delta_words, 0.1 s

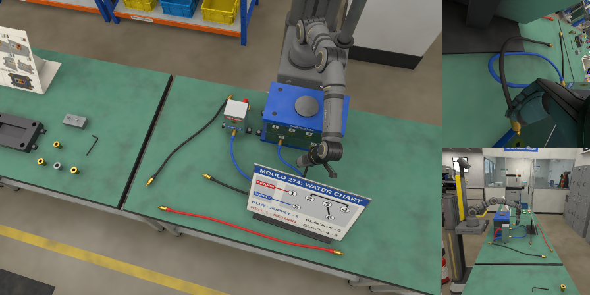R 259 1202 455, 35 90 26, -93 36 1, 8, tips 13 29 104, 14 50 105, 3 49 105. Base. Camera 1268, -6 91 41, 100 7 0

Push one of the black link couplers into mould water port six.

R right 5 down 10 near 4 tipright 1 close 8t502525489i503482492m501492497 B500500500
